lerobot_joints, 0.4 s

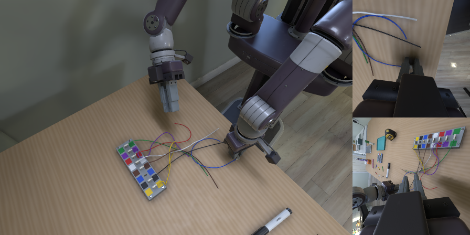R joints 9 23 19 92 71 45 -64, 571 -119 949, 45 61 -66, 21 -79 -58, 16. L joints -13 40 7 92 0 41 -100, 495 85 812, 0 0 -100, -92 39 0, 14. Torso joints 591. Camera 811 126 1423, -40 -37 -84, -67 74 -1
{"right_j1.pos": 9.0, "right_j2.pos": 22.8, "right_j3.pos": 18.6, "right_j4.pos": 91.9, "right_j5.pos": 70.6, "right_j6.pos": 45.1, "right_j7.pos": -64.3, "right_grip.pos": 17, "left_j1.pos": -13.4, "left_j2.pos": 40.0, "left_j3.pos": 7.2, "left_j4.pos": 91.9, "left_j5.pos": 0.2, "left_j6.pos": 40.9, "left_j7.pos": -100.0, "left_grip.pos": 15, "t1.pos": 591.3}

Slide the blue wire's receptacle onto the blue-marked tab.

{"right_j1.pos": 8.4, "right_j2.pos": 22.8, "right_j3.pos": 18.6, "right_j4.pos": 91.9, "right_j5.pos": 70.5, "right_j6.pos": 45.2, "right_j7.pos": -64.3, "right_grip.pos": 17, "left_j1.pos": -13.2, "left_j2.pos": 39.5, "left_j3.pos": 7.0, "left_j4.pos": 91.9, "left_j5.pos": 0.8, "left_j6.pos": 41.7, "left_j7.pos": -99.7, "left_grip.pos": 9, "t1.pos": 591.3}
